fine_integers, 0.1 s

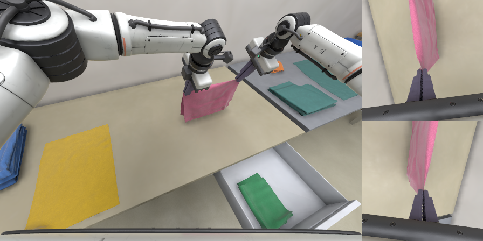R 699 -272 1023, 41 16 -90, 83 34 44, 3. L 600 -25 1023, 40 17 -90, -83 -34 -44, 2. Base. Head 0 50. Camera 147 0 1373, 64 0 -77, 0 -100 0
69945,-27172,102309,15845,23539,5412,295,59957,-2474,102348,-22807,15282,-3523,242,0,0,0,9,8734

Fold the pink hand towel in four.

68946,-27573,100809,15850,23535,5417,583,58957,-2875,100947,-22802,15282,-3531,522,1,-4,0,6,8734
